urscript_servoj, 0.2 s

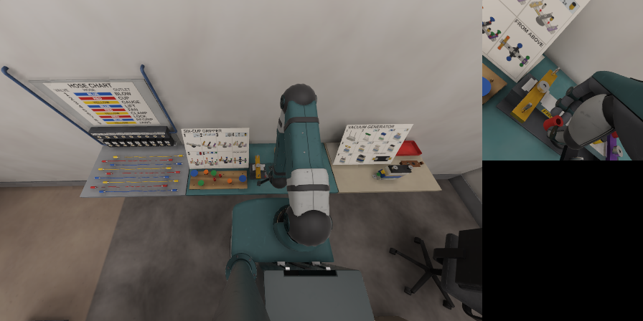R joints -1 65 141 -63 0, 377 20 154, 0 0 -100, 100 1 0, 12, tips 15 32 124, 24 60 125, 6 60 125. Torso joints 964. Head 0 62. Camera 4 173 1037, 47 0 -88, 0 -100 0
servoj([-0.0137, 1.1320, 2.4569, -1.0928, 0.0079])
rq_move(222)
set_thumb([0.015, 0.032, 0.124])
set_index([0.024, 0.060, 0.125])
set_middle([0.006, 0.060, 0.125])
set_torso([0.964])
set_head([0.0005, 1.0828])

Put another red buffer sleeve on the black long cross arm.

servoj([0.1519, 1.1137, 2.4500, -1.0681, -0.0041])
rq_move(229)
set_thumb([0.015, 0.034, 0.123])
set_index([0.024, 0.059, 0.125])
